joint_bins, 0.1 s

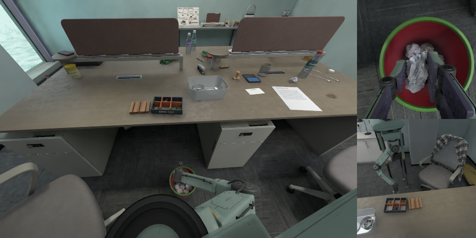R joints 89 59 -139 98 15 -49 -97, 568 -173 358, 34 -17 -93, -45 -90 0, 28. Torso joints 604. Base. Camera 231 -29 1335, 65 -25 -72, -36 -93 0

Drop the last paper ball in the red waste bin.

129 127 128 124 128 130 130 56 128 128 128 128
